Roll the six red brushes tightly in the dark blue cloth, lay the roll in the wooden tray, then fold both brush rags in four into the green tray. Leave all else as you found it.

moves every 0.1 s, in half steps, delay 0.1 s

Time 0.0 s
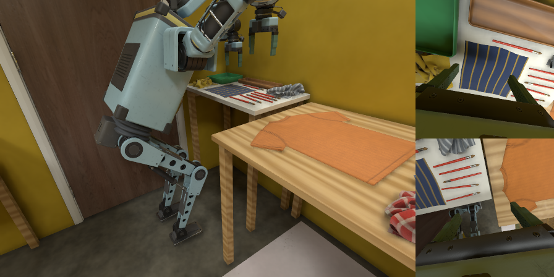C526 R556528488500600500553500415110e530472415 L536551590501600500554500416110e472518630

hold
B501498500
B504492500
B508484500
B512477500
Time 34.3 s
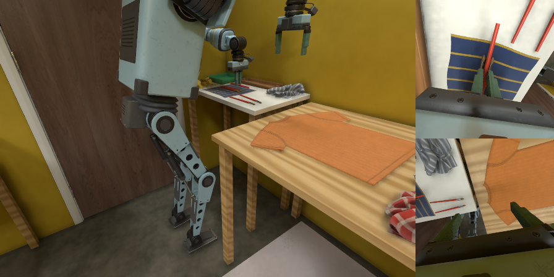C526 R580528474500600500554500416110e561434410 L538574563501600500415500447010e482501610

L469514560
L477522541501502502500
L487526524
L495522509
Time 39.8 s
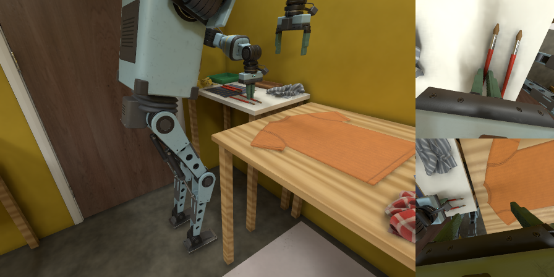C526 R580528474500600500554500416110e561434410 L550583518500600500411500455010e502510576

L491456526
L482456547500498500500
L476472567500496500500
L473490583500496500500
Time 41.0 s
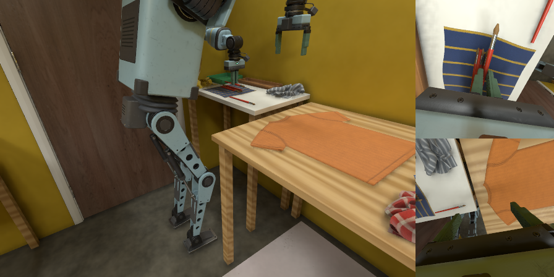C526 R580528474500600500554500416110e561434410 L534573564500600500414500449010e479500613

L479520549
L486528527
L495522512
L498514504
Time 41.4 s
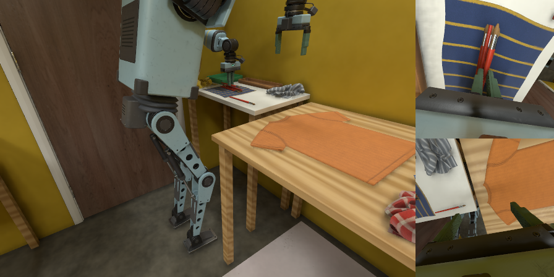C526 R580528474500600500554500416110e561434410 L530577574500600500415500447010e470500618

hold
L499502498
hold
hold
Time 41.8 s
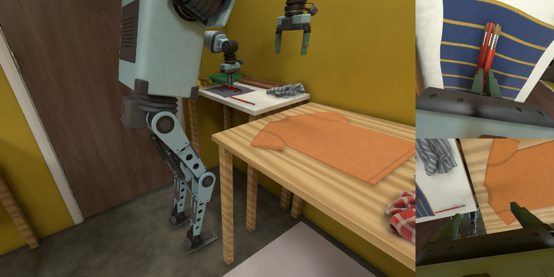C526 R580528474500600500554500416110e561434410 L530578574500600500415500447010e470501618

L500500500500500500509
hold
hold
hold
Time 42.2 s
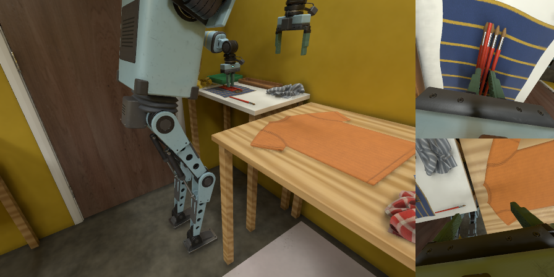C526 R580528474500600500554500416110e561434410 L529578574500600500415500447019e470501618

hold
hold
L503484495
L506470485
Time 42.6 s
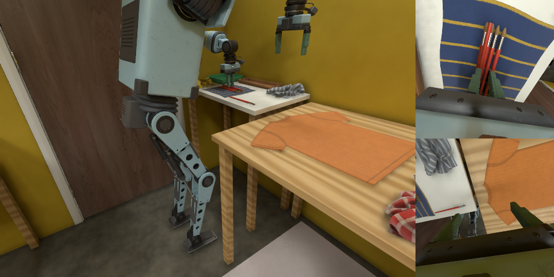C526 R580528474500600500554500416110e561434410 L529578574500600500415500447019e470501618

L507472455
L509484427
L510494416500498500500
L510498413e552508459
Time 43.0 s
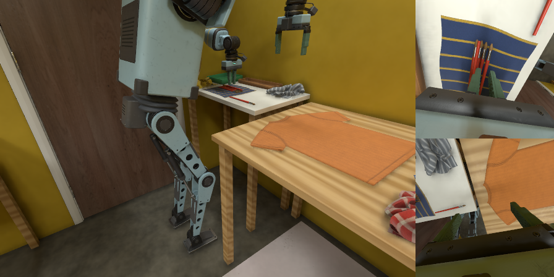C526 R580528474500600500554500416110e561434410 L531573562500600500415500447019e475500615

L509500414500498500500
L509500414500498500500
L508502413500498500500
L509500414500498500500
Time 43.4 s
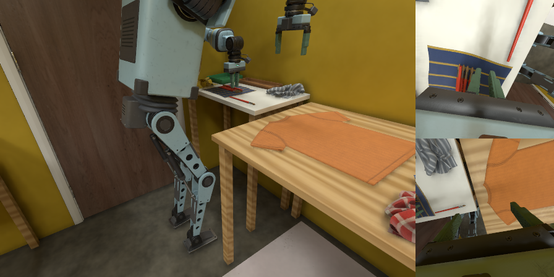C526 R580528474500600500554500416110e561434410 L533573541500600500416500446019e489504602

L509500414
L509502414500498500500
L510504416e540508435
L514508420e536508434
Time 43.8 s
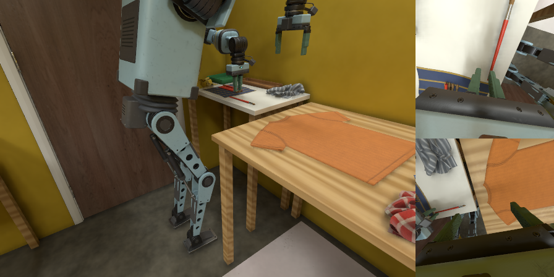C526 R580528474500600500554500416110e561434410 L535573524500600500417500444019e495506592

L515516440e523512447
L515522462e513514463
L510516484e505508481
hold
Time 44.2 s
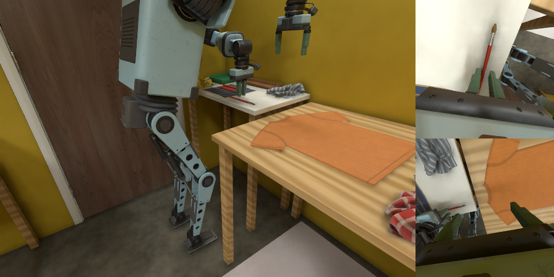C526 R580528474500600500554500416110e561434410 L538577512500600500417500444019e501509580

L500500500
hold
hold
hold
L501504502500498500500
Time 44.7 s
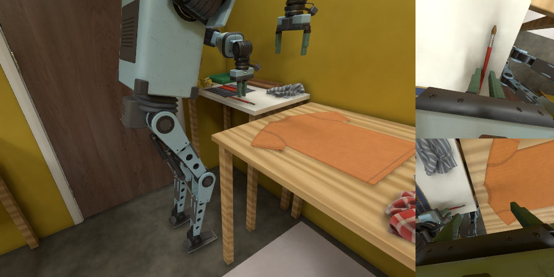C526 R580528474500600500554500416110e561434410 L538577512500600500417500444019e501509579

L500512500
L500520500
L500522500500498500500
L500518500
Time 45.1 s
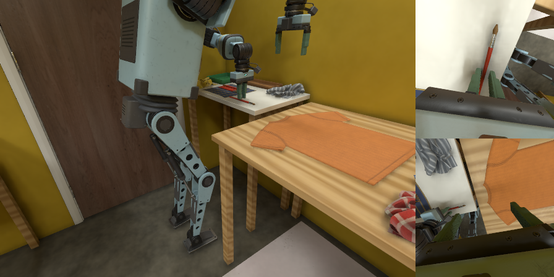C526 R580528474500600500554500416110e561434410 L538580512500600500417500444019e501510578

L500512500
L500508500
hold
hold
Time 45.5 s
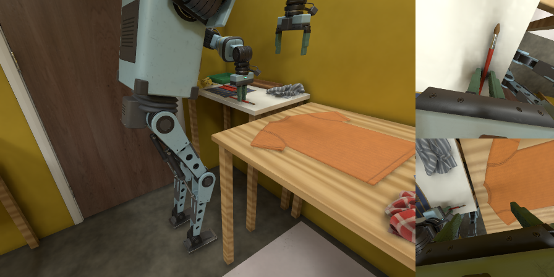C526 R580528474500600500554500416110e561434410 L538583512500600500418500443019e500512578

hold
L500500500500500500496
hold
L500500500500500500496
L500500500500500500496
hold
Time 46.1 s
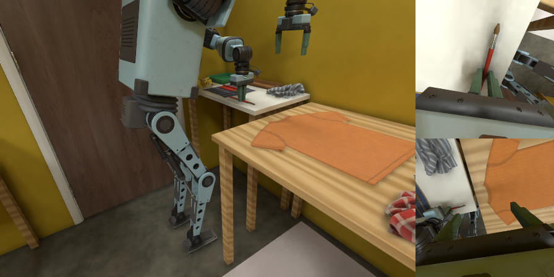C526 R580528474500600500554500416110e561434410 L538583512500600500418500443014e500512578

L500500500500500500497
hold
hold
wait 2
L500484503
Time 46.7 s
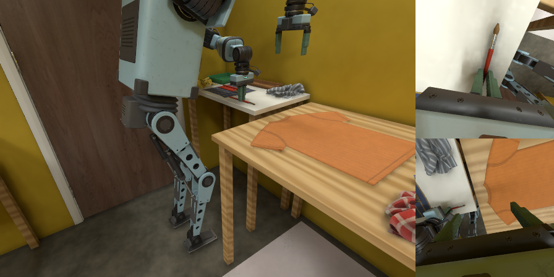C526 R580528474500600500554500416110e561434410 L538583512500600500418500443010e500512578

L499468508
L493466532
L482474557
L474488574500502500500
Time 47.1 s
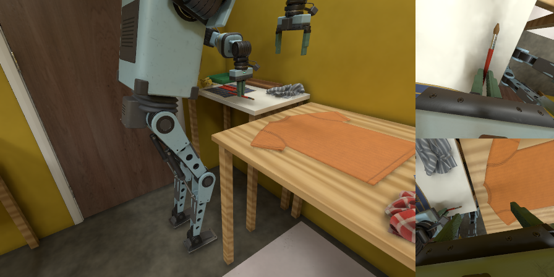C526 R580528474500600500554500416110e561434410 L537577517500600500418500443010e500509582

L470498580e462486573
L470502585500502500500e457484573
L470504583500504500500e450486568
L469502584e446486563
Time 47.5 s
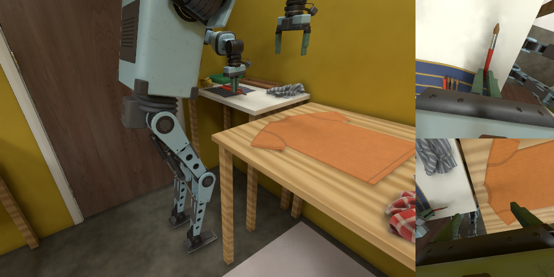C526 R580528474500600500554500416110e561434410 L531576535501600500417500444010e492506597

L469502584e445486559
L470504585498502501500
L472504581
L473508577501502502500
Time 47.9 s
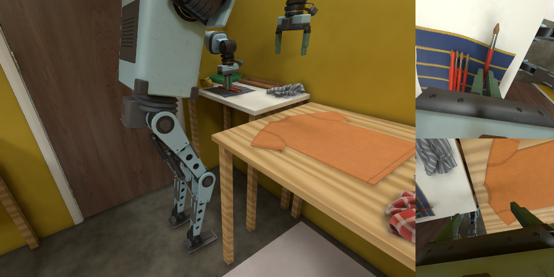C526 R580528474500600500554500416110e561434410 L524577554500600499416500446010e479503611

L478512570
L490518553
L501522533500502500500
L507518518
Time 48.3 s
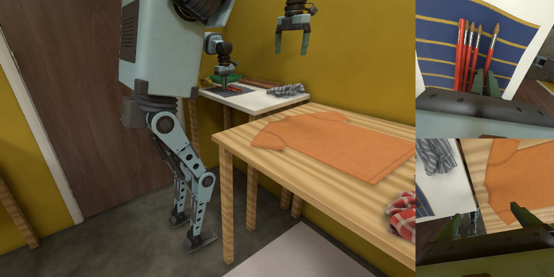C526 R580528474500600500554500416110e561434410 L521580567500600500415500447010e468502619

L509508508
L509502505
L505500503
L504500502
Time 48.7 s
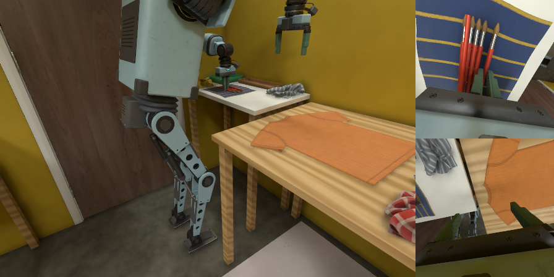C526 R580528474500600500554500416110e561434410 L522582569500600500415500447010e468503619

hold
hold
hold
L499494498
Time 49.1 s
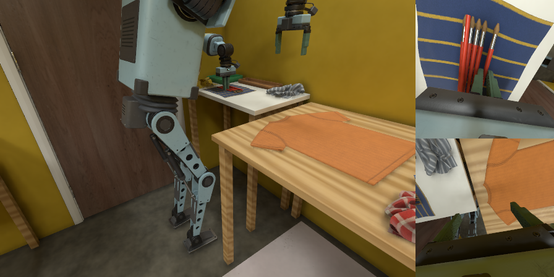C526 R580528474500600500554500416110e561434410 L523582569500600500415500447010e468503618

L500486500
L505482503
L512484508
L521490516e510486499
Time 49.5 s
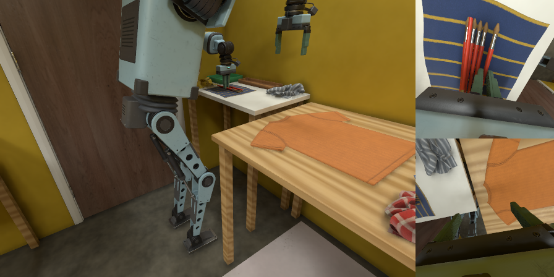C526 R580528474500600500554500416110e561434410 L523579570500600500415500447010e468502619

L528498518
L520506512
L507510505
L500510500
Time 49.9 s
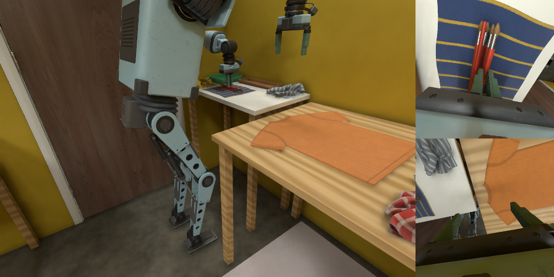C526 R580528474500600500554500416110e561434410 L528579573500600500415500447010e470500618

L500508500
hold
hold
hold
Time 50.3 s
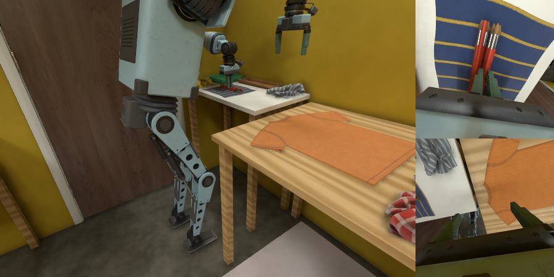C526 R580528474500600500554500416110e561434410 L528580573500600500415500447010e470501618

L500500500500500500504
hold
hold
hold
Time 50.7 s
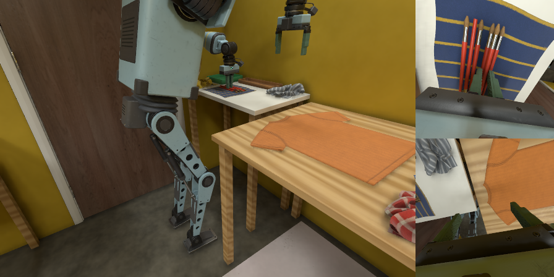C526 R580528474500600500554500416110e561434410 L528580573500600500415500447014e470501618

hold
L500492500
L499484498
L499474498
